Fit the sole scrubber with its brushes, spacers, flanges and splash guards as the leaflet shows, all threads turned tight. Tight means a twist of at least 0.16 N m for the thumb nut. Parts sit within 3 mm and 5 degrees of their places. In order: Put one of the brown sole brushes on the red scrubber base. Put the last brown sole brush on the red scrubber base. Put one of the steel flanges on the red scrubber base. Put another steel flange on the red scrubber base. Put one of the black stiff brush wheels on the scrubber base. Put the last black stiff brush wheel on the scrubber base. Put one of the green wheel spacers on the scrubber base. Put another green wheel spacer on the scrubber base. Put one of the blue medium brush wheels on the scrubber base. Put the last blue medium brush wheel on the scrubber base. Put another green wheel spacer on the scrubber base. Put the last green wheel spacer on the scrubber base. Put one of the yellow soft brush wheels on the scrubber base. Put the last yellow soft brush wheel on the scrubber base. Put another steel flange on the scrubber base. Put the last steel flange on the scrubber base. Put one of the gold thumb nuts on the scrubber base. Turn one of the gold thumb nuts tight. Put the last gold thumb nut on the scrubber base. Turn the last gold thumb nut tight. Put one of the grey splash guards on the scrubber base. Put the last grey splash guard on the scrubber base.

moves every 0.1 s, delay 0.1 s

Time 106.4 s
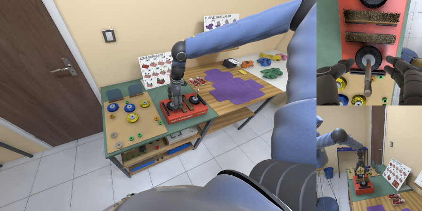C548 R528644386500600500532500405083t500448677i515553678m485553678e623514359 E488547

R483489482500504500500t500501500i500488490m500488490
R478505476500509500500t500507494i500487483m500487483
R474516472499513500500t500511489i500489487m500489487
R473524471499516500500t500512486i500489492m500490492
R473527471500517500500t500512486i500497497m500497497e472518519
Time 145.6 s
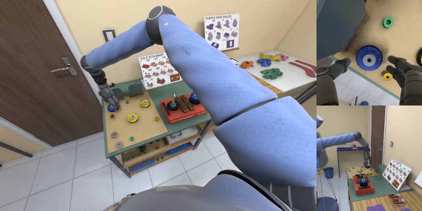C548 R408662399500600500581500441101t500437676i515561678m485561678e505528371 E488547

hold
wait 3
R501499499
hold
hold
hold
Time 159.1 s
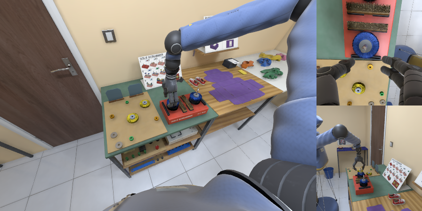C548 R516633379500600500532500405070t500449676i515541671m485541671e617507360 E488547

R457517465t500512485i500489492m500489492e461510521
R458519466t500512487i500497497m500497497e459512520
R458519466i500496499m500496499e457512519
R458519466t500506497e454513518
R457519465t500502501i500499500m500499500e451514517
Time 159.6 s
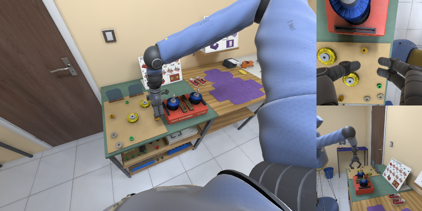C548 R494643361501600500532500405040t500468659i515530660m485530660e594510370 E488547

R457519466t500496504i500496499m500496499e452516516
R458519466t500502500i500499500m500499500e450517513
R459519466e447517510
R458520466e448519509
R458521466e448521507
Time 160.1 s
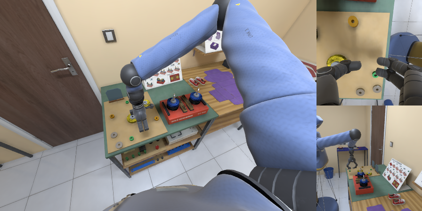C548 R473654344501600500532500405036t500470659i515528660m485527660e564517378 E488547

R462523469e452523505
R468524474500500501500e460524503
R480522483e474522502
R491517492e489517502
R498509498e500510502
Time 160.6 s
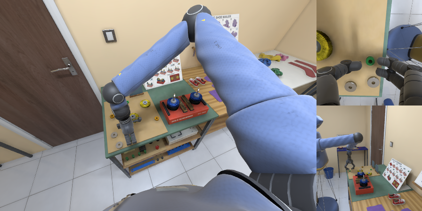C548 R457666332500600500532500405035t500470659i515528660m485528660e539528380 E488547

hold
hold
hold
R499499499
R499501499
R499503498
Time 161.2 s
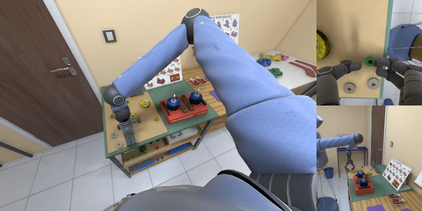C548 R457668332500600500532500405035t500470659i515528660m485528660e538530381 E488547

R499505498
R499504499
R499504499
R500504499
R500504499
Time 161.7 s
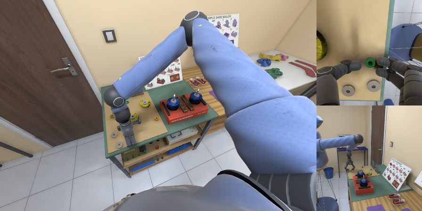C548 R457671332500600500532500405035t500470659i515528660m485528660e538532381 E488547

R499504499
R499504499
R499504499
hold
R499500499
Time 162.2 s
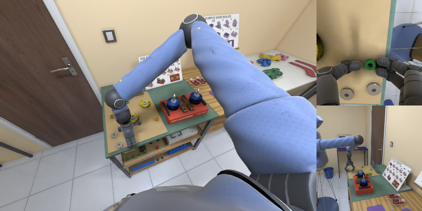C548 R457673332500600500532500405035t500470659i515528660m485528660e537535381 E488547

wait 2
Rt500504500i500495500m500495500
hold
Rt500504500i500495500m500495500
Rt500503500i500495500m500495500
Rt500503500i500495500m500495500
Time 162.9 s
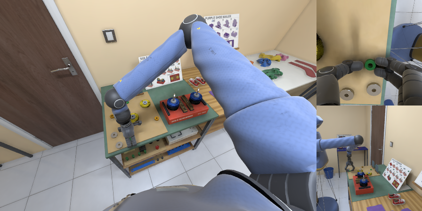C548 R457673332500600500532500405026t500474659i515523660m485523660e537535381 E488547

Rt500503499i500495500m500495500
Rt500504499i500495500m500495500
Rt500499500i500500499m500495500
Rt500500499i500499500m500499500
Rt500503498i500497498m500499499
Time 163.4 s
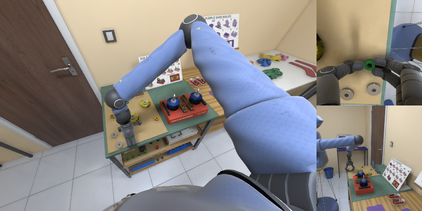C548 R457673332500600500532500405020t500476659i515519660m485517661e537535381 E488547

Rt500506497i500495498m500498498
Rt500505498i500496498
R499497499t500505498i500495498m500497498
R500493499
R500486499m500496498
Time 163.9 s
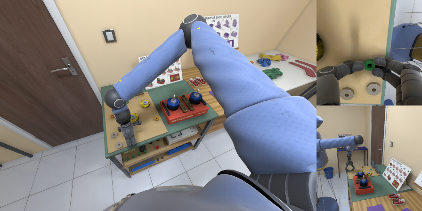C548 R457673332500600500532500405018t500477658i515519660m485517660e537535381 E488547

R501479500
R506470503e514475497
R514460507
R522455513t500505498i500494498
R530458518t500506498m500495498
